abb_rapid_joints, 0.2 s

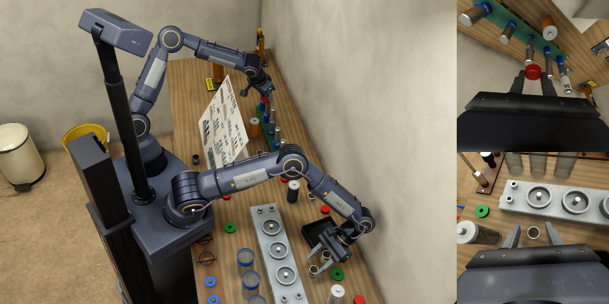R joints 22 63 -45 59 1 87 -37, 330 -548 80, -67 12 -73, 18 98 0, 52. L joints -8 43 20 81 -54 54 53, 612 81 257, 40 3 -91, -8 100 0, 33. Torso joints 573. Base. Camera -314 -979 1416, 39 56 -73, 81 -58 -2
T_ROB_R: MoveAbsJ [22.3,63.4,-45.3,59.3,0.9,87.1,-36.5], vmax, fine, tool0;
T_ROB_R: g_MoveTo 52.3;
T_ROB_L: MoveAbsJ [-7.6,43.0,19.5,80.7,-53.5,53.8,52.5], vmax, fine, tool0;
T_ROB_L: g_MoveTo 33.2;
Set_torso [573.5];
Set_base [0.0,0.0,0.0];

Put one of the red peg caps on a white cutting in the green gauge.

T_ROB_R: MoveAbsJ [22.2,63.3,-45.3,59.5,0.9,86.9,-36.4], vmax, fine, tool0;
T_ROB_L: MoveAbsJ [-2.3,44.5,20.1,73.6,-51.2,54.8,42.9], vmax, fine, tool0;
T_ROB_L: g_MoveTo 0.0;
Set_base [0.1,0.0,0.0];
